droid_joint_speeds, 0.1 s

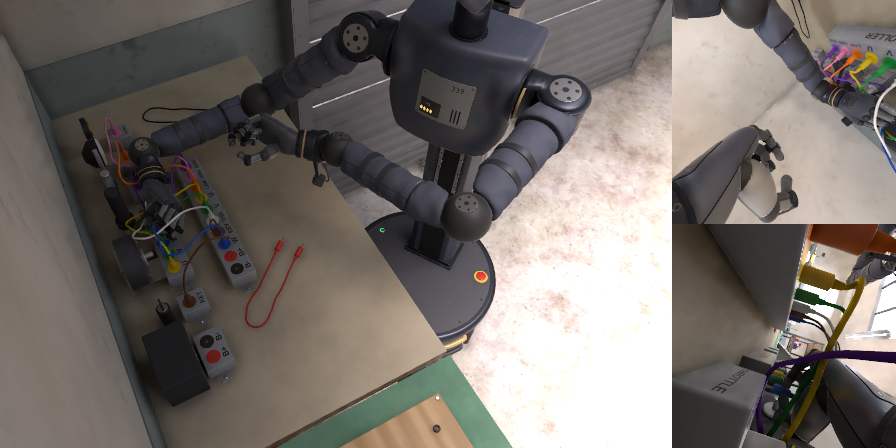R joints 29 43 3 54 111 -79 -158, 625 -449 68, 90 23 -36, -21 97 10, 1, tips 17 34 106, 18 56 108, 7 45 63, -10 43 56, -22 42 51. L joints 84 -7 -97 96 156 39 -167, 462 -322 289, 87 -48 13, 48 88 0, 11, tips 17 -28 106, 18 -66 108, 7 -44 74, -10 -40 66, -21 -39 60. Torso joints 710. Base. Camera 1068 285 1214, -49 -29 -82, -51 86 0

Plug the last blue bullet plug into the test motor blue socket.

[0.00, -0.04, 0.05, -0.14, 0.04, -0.05, -0.18, 1.00, 0.000, 0.000, 0.000, 0.000, 0.000, 0.000, 0.000, 0.000, 0.000, 0.000, 0.000, 0.000, 0.000, 0.000, 0.000, 0.00, 0.00, 0.00, -0.01, 0.00, 0.00, 0.00, 0.88, 0.000, 0.000, 0.000, 0.000, 0.000, 0.000, 0.000, 0.000, 0.000, 0.000, 0.000, 0.000, 0.000, 0.000, 0.000, 0.000, 0.000, 0.000, 0.00]
